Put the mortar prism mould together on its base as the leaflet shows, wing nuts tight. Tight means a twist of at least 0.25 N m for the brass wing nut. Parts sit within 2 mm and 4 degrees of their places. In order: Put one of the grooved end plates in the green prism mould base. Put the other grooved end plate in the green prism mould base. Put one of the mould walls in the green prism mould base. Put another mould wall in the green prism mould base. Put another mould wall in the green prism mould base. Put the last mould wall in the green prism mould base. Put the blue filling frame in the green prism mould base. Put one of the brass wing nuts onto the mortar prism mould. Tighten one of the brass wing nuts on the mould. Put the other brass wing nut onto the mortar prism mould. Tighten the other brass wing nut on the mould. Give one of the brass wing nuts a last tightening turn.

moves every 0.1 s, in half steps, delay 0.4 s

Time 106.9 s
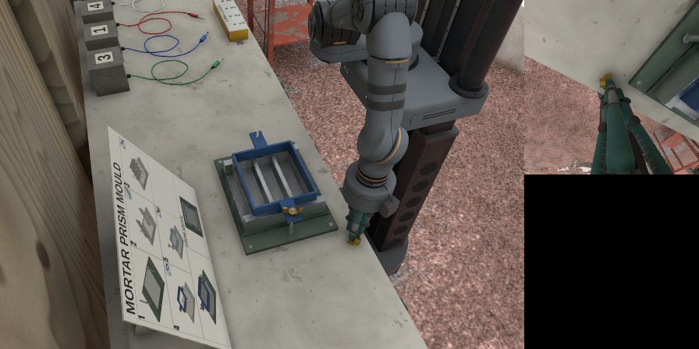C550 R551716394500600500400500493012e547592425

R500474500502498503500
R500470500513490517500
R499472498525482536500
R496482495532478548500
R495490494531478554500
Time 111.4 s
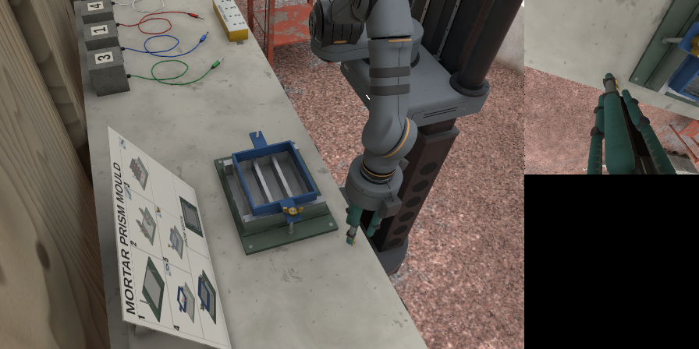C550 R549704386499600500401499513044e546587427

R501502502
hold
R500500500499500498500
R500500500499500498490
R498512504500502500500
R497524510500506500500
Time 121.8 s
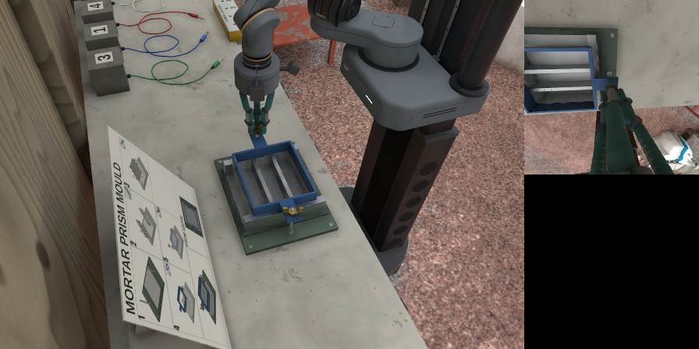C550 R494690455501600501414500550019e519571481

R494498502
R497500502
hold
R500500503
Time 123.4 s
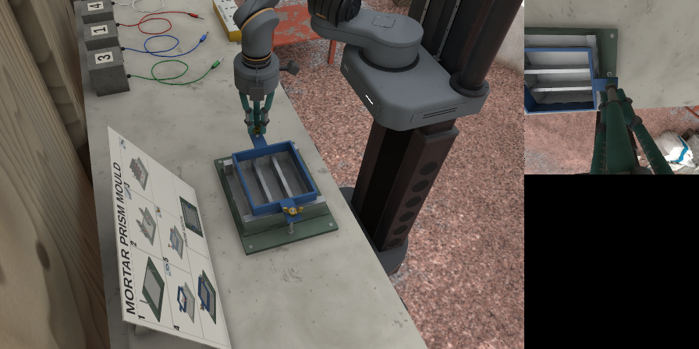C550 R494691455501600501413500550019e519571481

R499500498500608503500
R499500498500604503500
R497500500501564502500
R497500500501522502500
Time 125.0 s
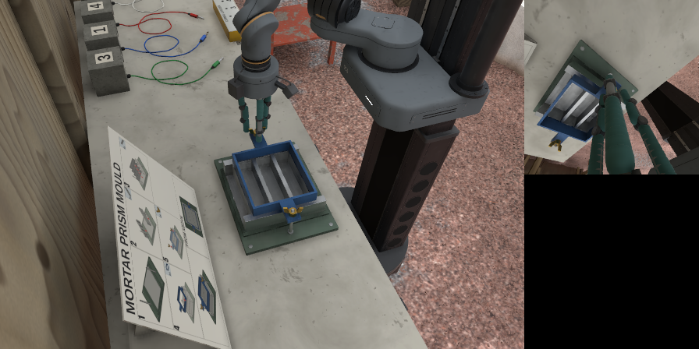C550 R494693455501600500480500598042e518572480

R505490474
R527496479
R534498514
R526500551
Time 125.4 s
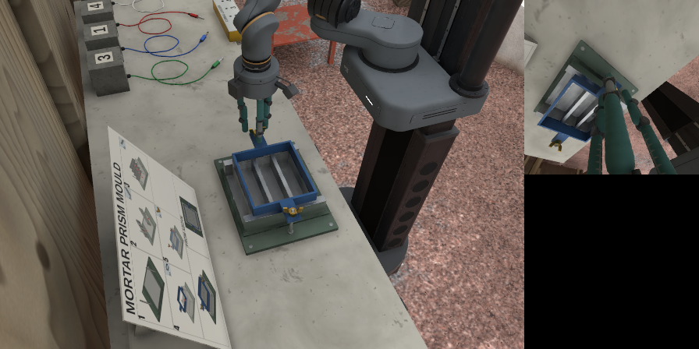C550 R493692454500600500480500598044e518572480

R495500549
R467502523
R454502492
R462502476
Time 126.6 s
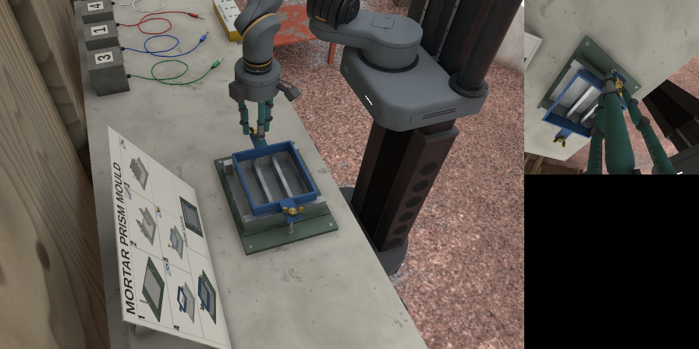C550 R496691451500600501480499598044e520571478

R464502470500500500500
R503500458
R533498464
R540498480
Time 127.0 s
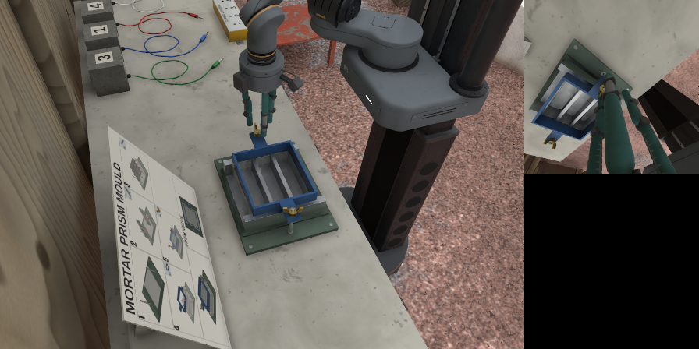C550 R495691458500600500480500598044e520570483

R535500519
R520500553
R491500547
R462500519
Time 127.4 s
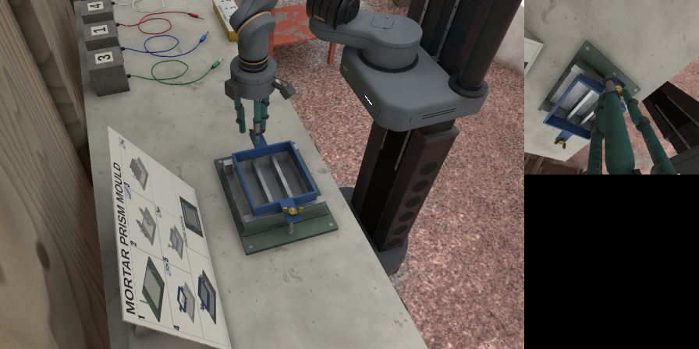C550 R493691452500600500480500598044e519571479

R453502488
R464502472
R500500460
R534500456
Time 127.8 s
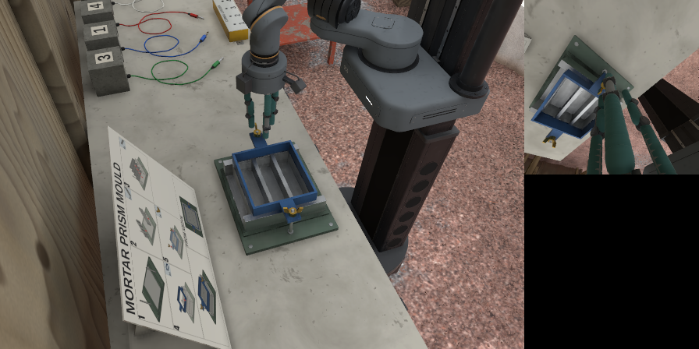C550 R497691458500600499480501598044e521570483

R543500487
R533500527
R514500547
R496500544
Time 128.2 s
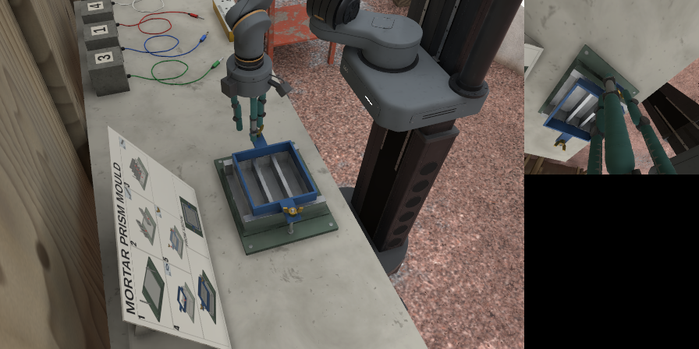C550 R491691453501600500480500598044e517572480

R466500518
R444500490
R467500467
R508500458e505504476
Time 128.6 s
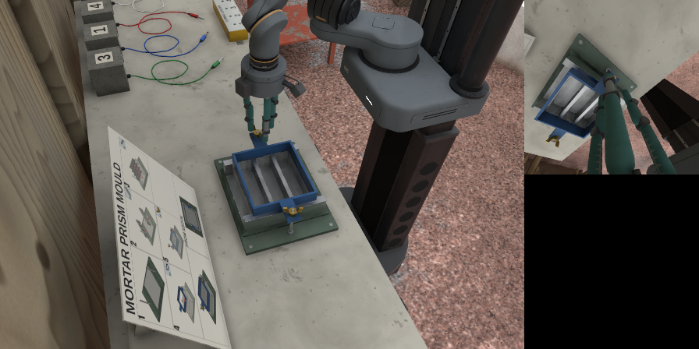C550 R497691455500600500479500598044e521570482

R534500469e516502485
R540498487
R533500523
R517502552
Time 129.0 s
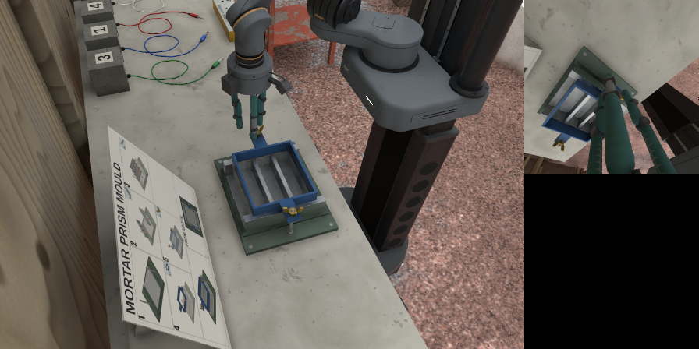C550 R490691455501600500480501598044e517572481

R488502544
R458500514
R455500487
R468500472
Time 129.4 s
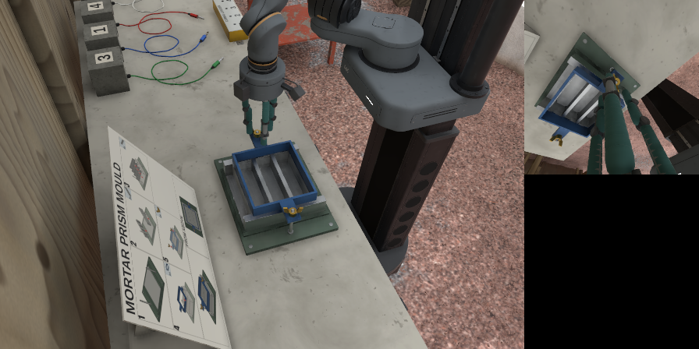C550 R497691452499600500479500598044e521571480

R505500461
R537500456
R544500492
R533500533
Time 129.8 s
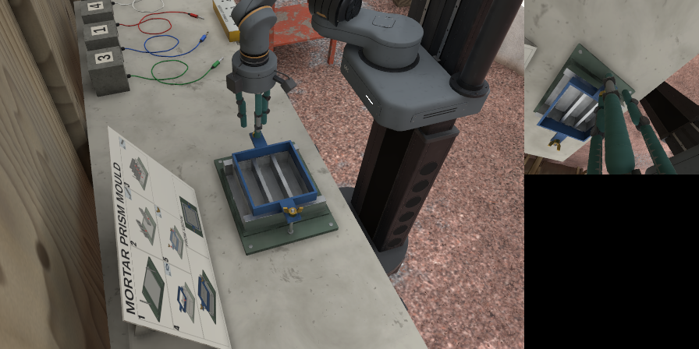C550 R492691457501600500480501598044e518571483

R509500548
R490500540
R461500515
R446500489
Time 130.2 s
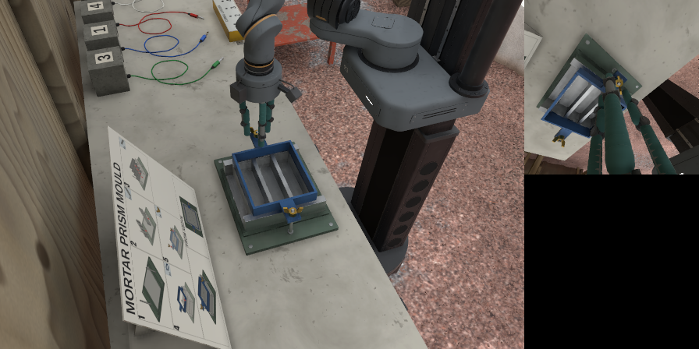C550 R496691451500600500480500598044e520571479

R472502466
R513502455
R538500468
R540498490
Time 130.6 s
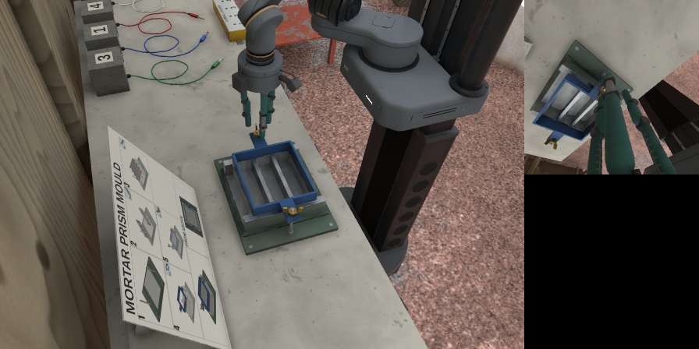C550 R494691458500600500480500598044e520571483

R529500528
R514500555
R486500544
R456500511
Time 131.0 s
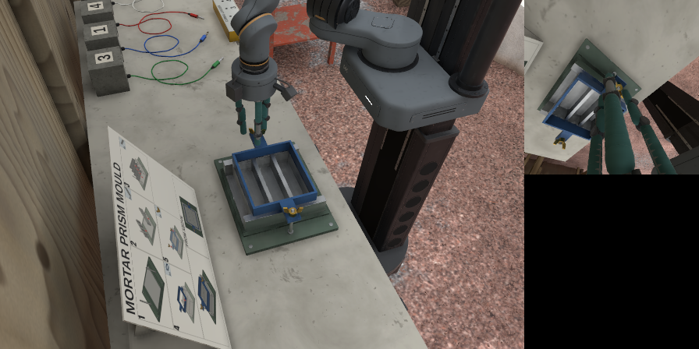C550 R495692451500600500480500598044e520571478

R455502481
R474502467
R511500461
R535498460501498502500
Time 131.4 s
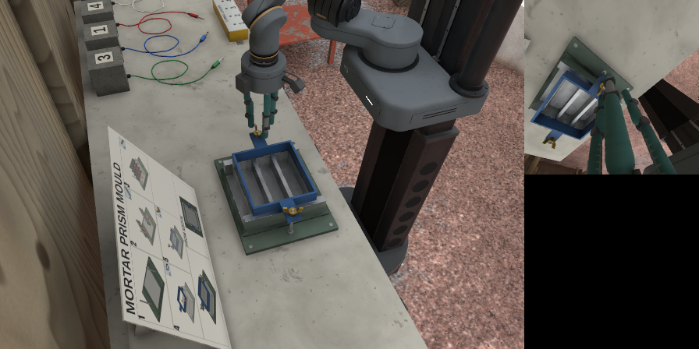C550 R496691458500600499480501598044e521570484

R527500489500484500500
R507500525500474500500
R494500532497480500500
R497500515
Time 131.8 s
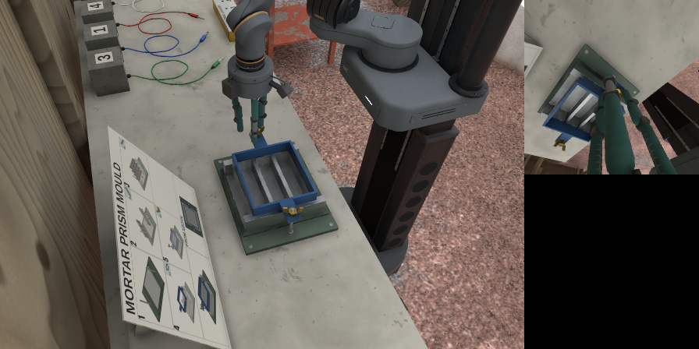C550 R492692453501600500480500598044e518572479

hold
hold
hold
hold
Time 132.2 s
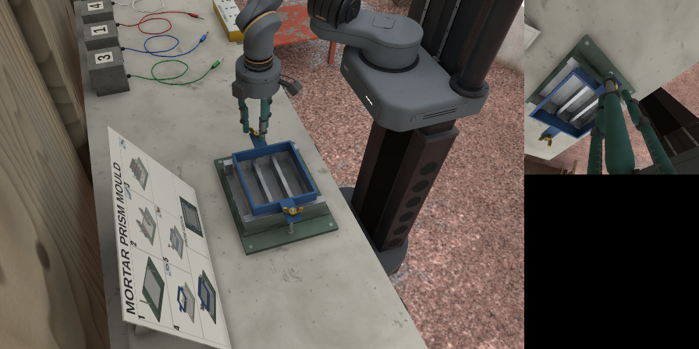C550 R494692454500600500467500594044e519571481

R500500503
hold
hold
R500504500500490500500
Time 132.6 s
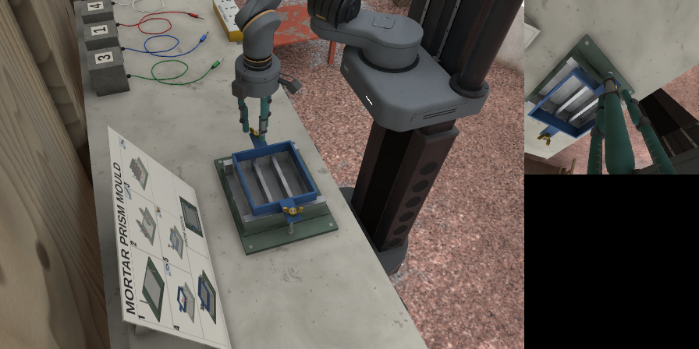C550 R494692454500600500466501594044e519571481

R499506498500478500500
R499508498500472500500
R499506498501474502500
R500504500501484502500
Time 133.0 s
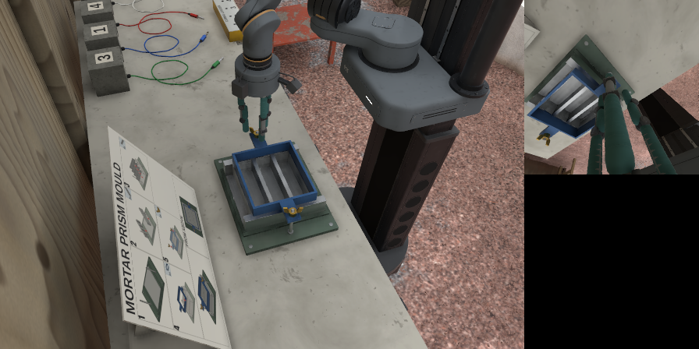C550 R494692455500600500466501594044e519571481

hold
R500500500
R500500500500500500460
R500500500500500500460
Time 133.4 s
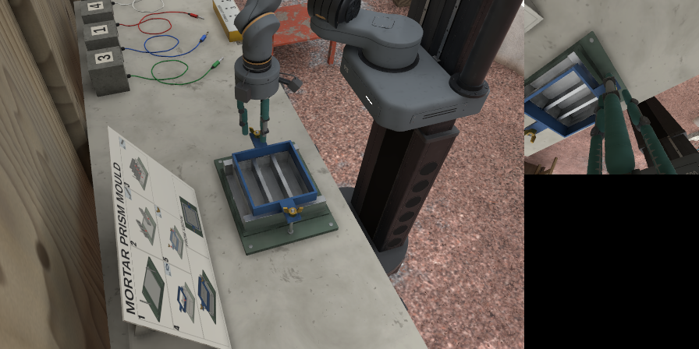C550 R494693454500600500450500587044e518572480

R500500500500500500460
R500500500499500498461
hold
hold
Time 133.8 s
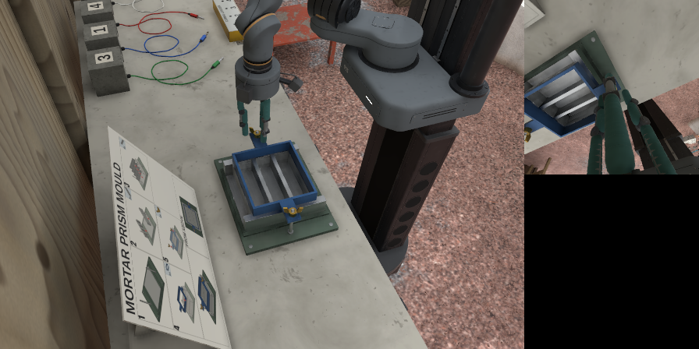C550 R494693454500600500448500585042e518572480

hold
hold
hold
hold
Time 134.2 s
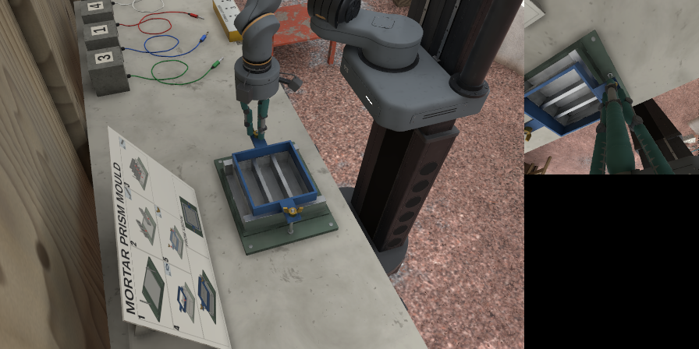C550 R494693454501600500448501585020e518572480

R500498500501540502500
R498500501501582502500
R498500501500596500500e500500503
R498500501500596500500
R498500501500596500500
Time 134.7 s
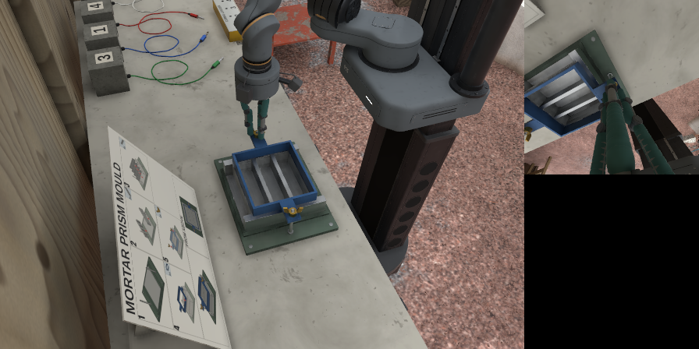C550 R494693454501600500448500585019e518572480

R498500501501596502500
R500500503501596502500
R501500502501596502500
R501500502500598500500e501500502
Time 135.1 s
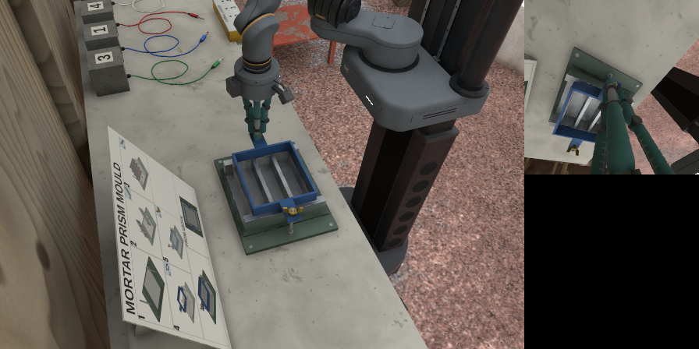C550 R494693454501600500511500599019e518572480

R501500502502596499500
R501500502502588499500
R501500502503574500500
R501500502503544500500
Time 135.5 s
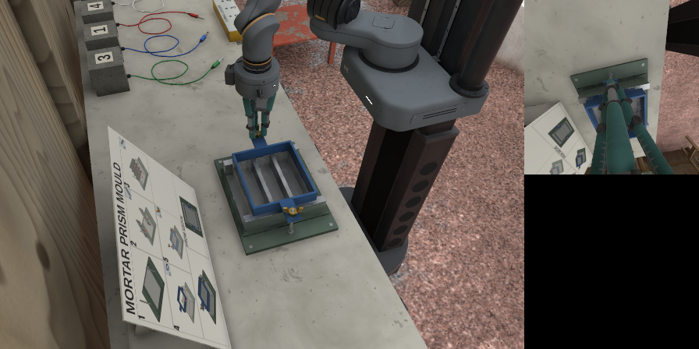C550 R494694455500600500574500567019e518571479

hold
hold
hold
R501500502502524499500
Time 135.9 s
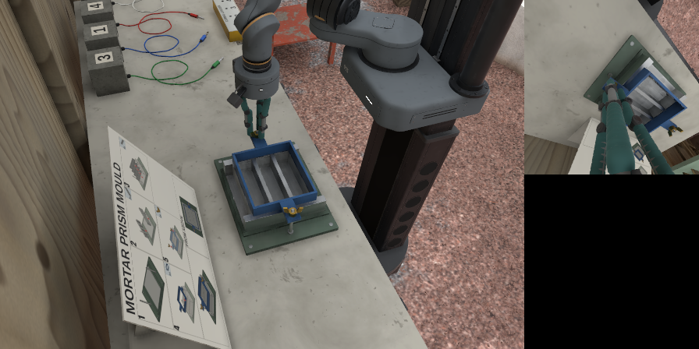C550 R494694455500600500600500506019e518571479

R501500502502540499500
R501498502500530500500
R501498502500514500500
hold
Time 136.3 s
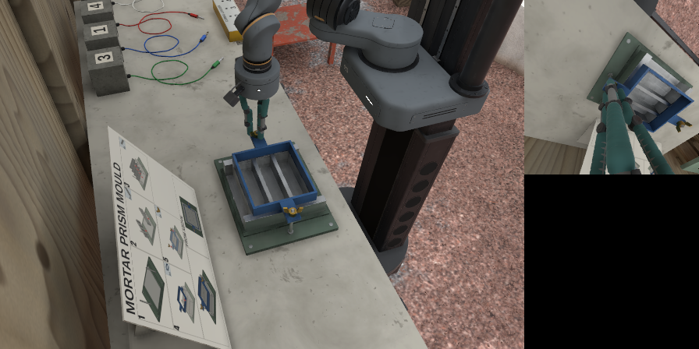C550 R494694455500600500600500504019e518571479

hold
R500498500503504500515
hold
hold
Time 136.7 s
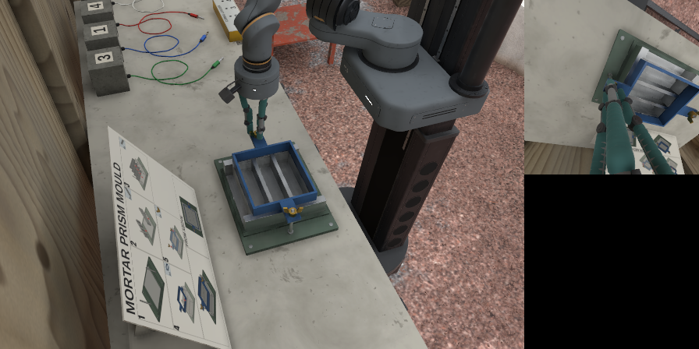C550 R494694455500600499599499486019e518571479

R500500500
hold
hold
hold
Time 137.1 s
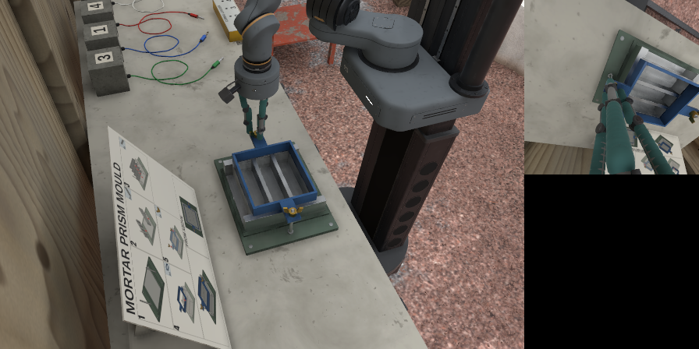C550 R494693455500600501599500485029e518571479

hold
R499486498
R500472497500498500500
R505458486500484500500
R509454473500466500510
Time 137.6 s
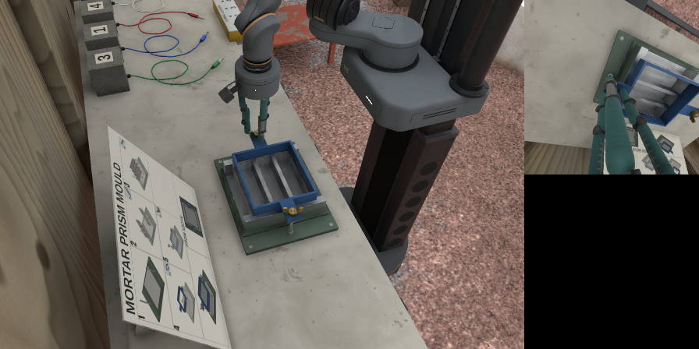C550 R494693455500600501599500484034e518571479

R515468453500444500500
R519486440500426500500
R520498434500418500500
R520502434499418498500
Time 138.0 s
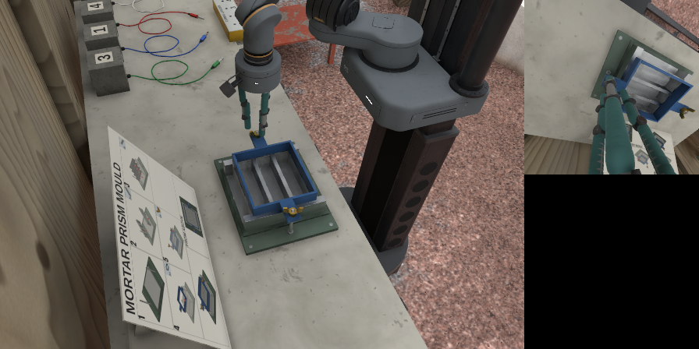C550 R495686453500600500600500493034e521569481

R520502434499418498500
R520500434500418500500e502516463
R520502434500418500500e502516460
R521502436497418500500
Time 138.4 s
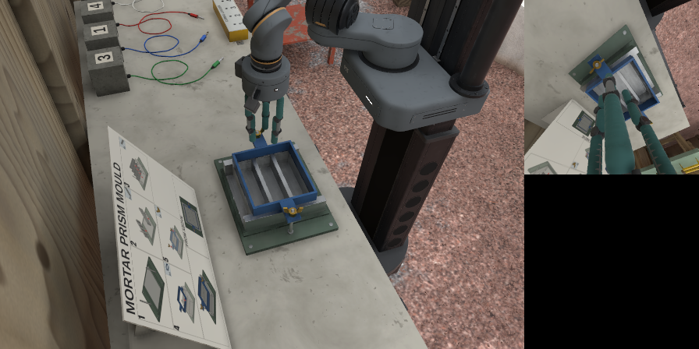C550 R499683440500600501589500546044e524568476

R520502434497418500500
R520500434500418500500
R520500434500418500500
R520502434499418498500
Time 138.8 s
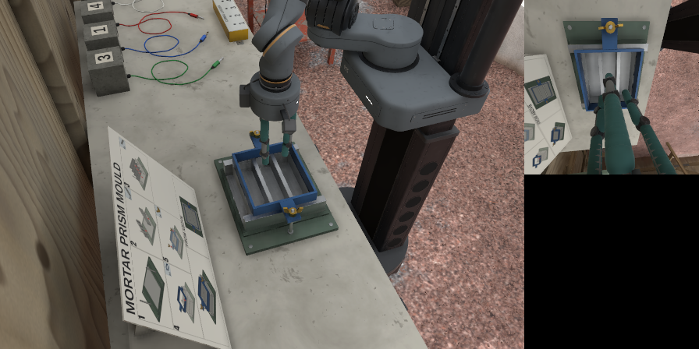C550 R503684426500600501545499589044e524571466

R520502434499418498500
R519502435498420501500
R518500441498426501500
R517500449499436498500
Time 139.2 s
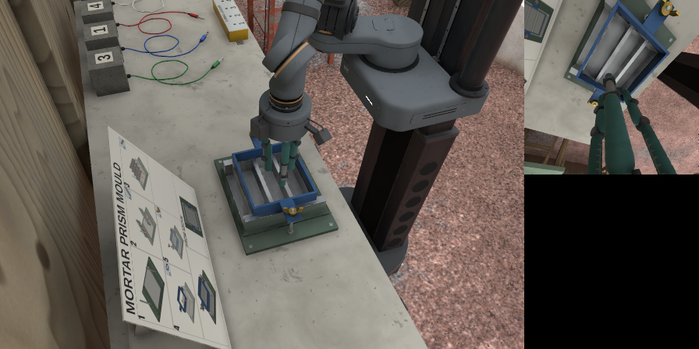C550 R508684409500600500477500597044e525575453

R512500463499454498500
R506500475498472501500
R501500489498486501500
hold
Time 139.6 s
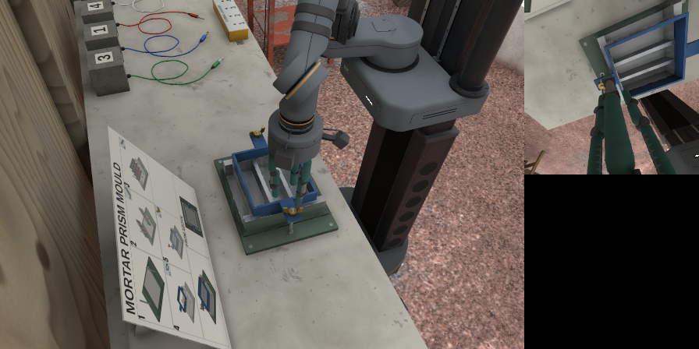C550 R512684397500600500429500571044e526578443

hold
R501510502500502500492
R503520500
R502530499
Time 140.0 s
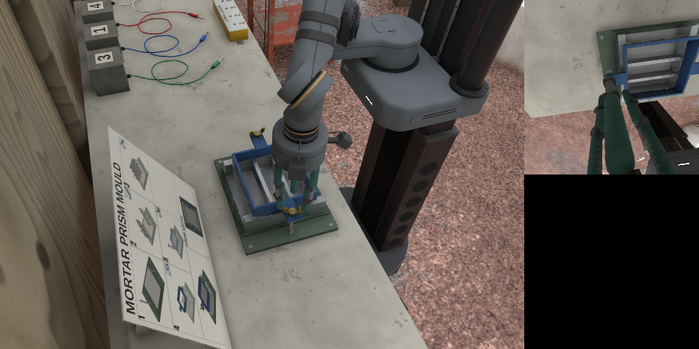C550 R513684393500600500420500560044e527579441

R502536499
R500534500
R500524500
R500512500
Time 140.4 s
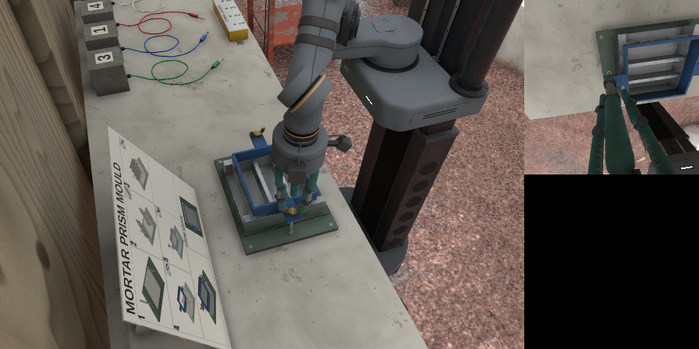C550 R513687393500600500420500561036e527580440

hold
hold
R498500501500500500464
hold
